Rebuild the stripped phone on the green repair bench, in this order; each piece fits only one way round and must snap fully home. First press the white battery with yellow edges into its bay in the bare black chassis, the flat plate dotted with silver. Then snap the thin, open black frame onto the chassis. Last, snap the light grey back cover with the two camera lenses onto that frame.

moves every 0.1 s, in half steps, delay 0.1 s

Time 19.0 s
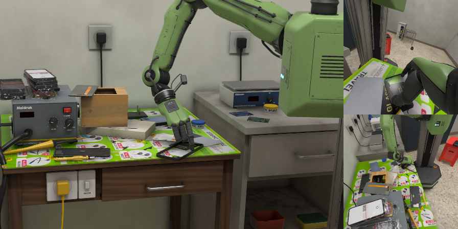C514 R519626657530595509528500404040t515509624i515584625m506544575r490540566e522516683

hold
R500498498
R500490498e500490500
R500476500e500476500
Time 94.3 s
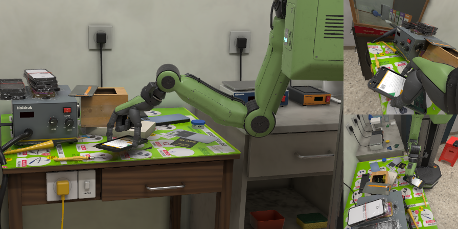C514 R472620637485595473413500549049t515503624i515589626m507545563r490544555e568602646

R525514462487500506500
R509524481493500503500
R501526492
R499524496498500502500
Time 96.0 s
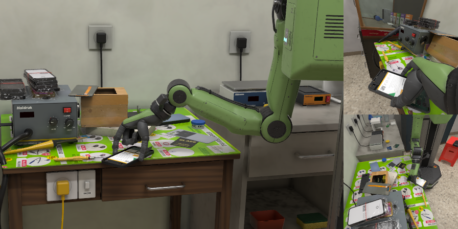C514 R476627630479592466413499549049t515503624i515589626m507545563r490544555e578605640

R500500498t501514500i501487500
R500502498t500504500i500496500
R500502498498500498500t500499500i500501500
R500502498t500498500i500502500
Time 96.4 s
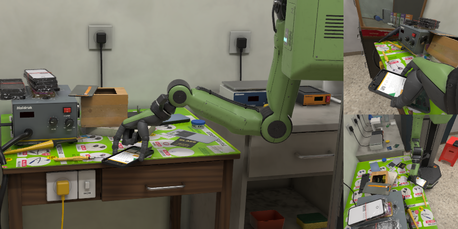C514 R476627630479592466413499549049t515502624i515589626m507545563r490544555e578605640

Rt500498500i500503500
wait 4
R498500498i499502500
R498498498
R498496500
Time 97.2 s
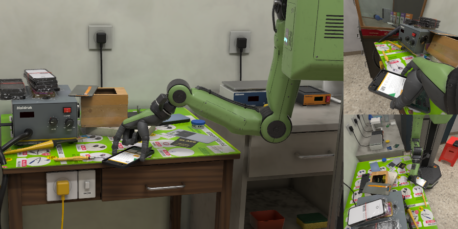C514 R476627629480592466413500549054t514499624i515592626m507545563r490544555e578605640

R500490500i500501500
R500480500500500500500m500500502r500499502
R500474500m500499505r500498504
R500482500m500498507r500499505
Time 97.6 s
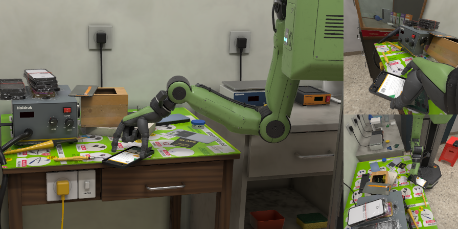C514 R476624629480592466413500550054t514499624i514593626m507545564r490543556e577605640

Rt501500500m500499507r500499505
Rm500500506r500499505
Rr500499505
hold
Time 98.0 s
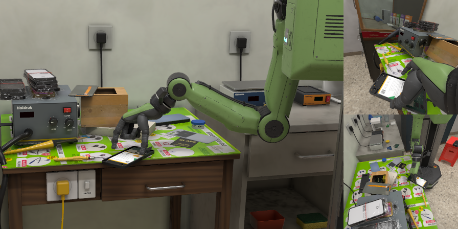C514 R476622629480592466413500550054t515499624i514594626m507543572r490541563e576605640

Rt500499500i501502500m500500501
Rt500495500i501506499
Rt500491500i500510499m500500501r500499501
Rt500490499i500510498
hold
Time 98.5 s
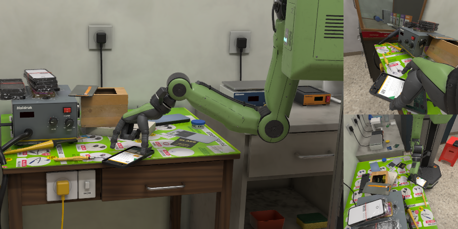C514 R476622629480592466413500550062t515495624i515600625m507543574r490541565e576605640

Rt500497499
hold
hold
hold
R503500494504494511500t500512501i500493500
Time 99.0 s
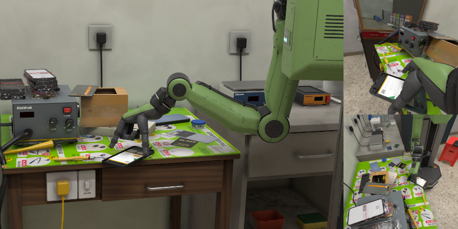C514 R476622629480592466413500550069t515488623i515602625m507543574r490540566e576605640

R506500491507488519500t500516500i500488500
R508500489510486524500t500515498i500489500
R506498489510486526500t500511493i500489491
R506500487509488528500t501512485i501487482
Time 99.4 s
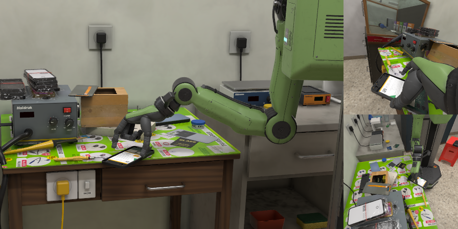C514 R477622628472591468411487543049t515503623i515591625m507543574r490540566e583605639

R508500487511488528500t501510485
R508502487512488526500t500505491i500498492
R508502487512490526500i499501501
R506502487511492528500t500504499i500498501m500500499r500500499
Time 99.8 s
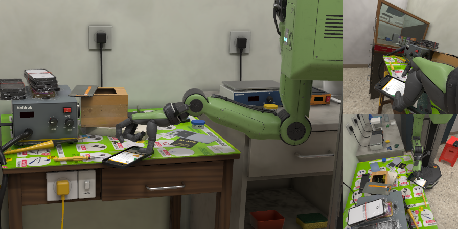C514 R478622626457586472412466533031t516515608i516578608m507543574r490540566e592605637

R506500487511494528500t500501500i500498499m499500500r500500499
R508500489512494524500t500503500i501496498m500500499
R506502491511496520500t500504500i501495498m500500497r500500497
R503502494506498513500t500505499
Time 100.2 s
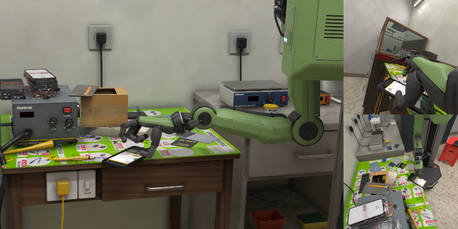C514 R479622623442578477419447525028t516517608i516577609m506543574r490540565e599605634

Rt500499499i500502500m500500501r500500501
Ri499504500m500500503
hold
R500502498
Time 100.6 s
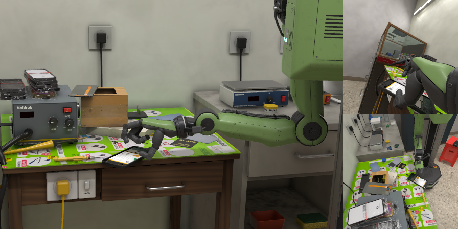C514 R479622623437575479422441523026t516518607i516576608m506543573r490540565e601604632

R500520498
R500540500
R495542505t500499500
R488532510
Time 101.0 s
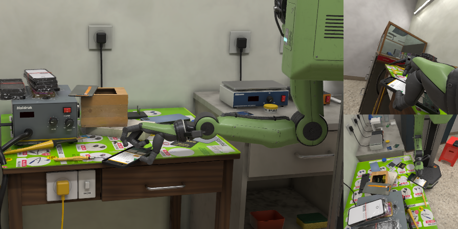C514 R479626622437575479422441523028t516517607i516577608m506543574r490540566e601604632

R480516513
R478504512t500503499i500497500
R486492508501500496500t500504499i500497499m500500499
R498486502499500494500i501497500m499500500
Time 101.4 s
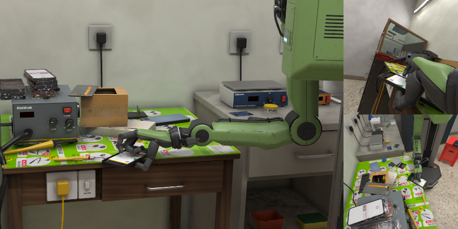C514 R475630625437575479422441523028t516517607i516577608m506543574r490540566e597605635

R502482498499500492500t500501500i500499500m499500500
R504484499497500491500t500503499i500497499m500500499r500500499
R502486500497500491500t501506499i501494498m501500497r500500497
R500488502499500492500t501505499i501496499
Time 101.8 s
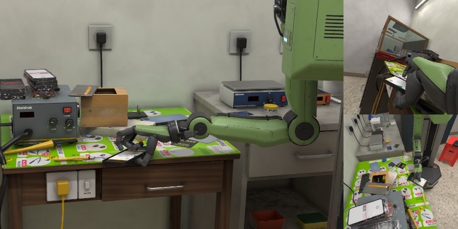C514 R475628625442578478419446523024t516520606i516574607m506544574r490540566e596605635

R500486502499500492500t501505499i501496499m500500497r500500497
R500486502499500492500t501501500i500500501m500500497r500500497
R500486502499500492500t500502500i500499500m500500497
R498488502497502491500t500499500i499501500m500500497r500500497
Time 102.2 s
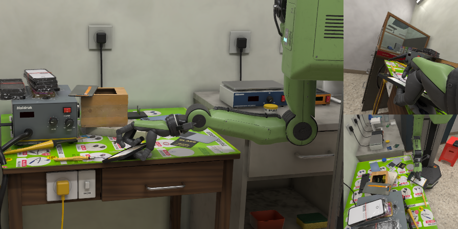C514 R475625625446581478416451524016t516525605i518569606m506544571r490540562e595605636

R497488504495502493500t500502499i500499499m500500497r500501497
R497488504493504495500t500500499i500501500m500500497
R497488504495504493500t500502499i500499500m500500497r500501498
R495488505497502491500t500499500i500501501m500500497r500501498
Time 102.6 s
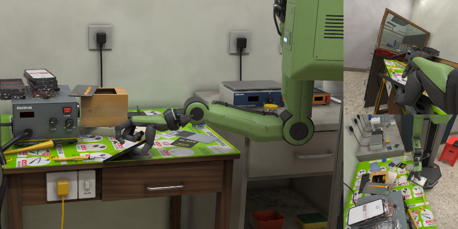C514 R475623626450583477414456526016t516525606i517569606m506544567r490541559e593605637

R493490505499502492500t500501500i500499500m500501498
R493490505499502492500t500499500i500501500m500501498r500501499
R493490505497504491500t500501499i500499499m500501499r499501499
R491490507493506493500t500502499i500499499
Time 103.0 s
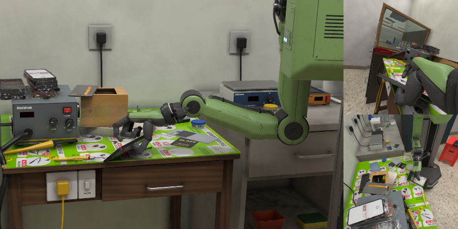C514 R474621627454586476412462529016t516525606i517569606m506544563r490542556e589605638

R493492505t501506499i501494499
Rt501506499
Rt501506499i501495500
Rt501505499i500497500
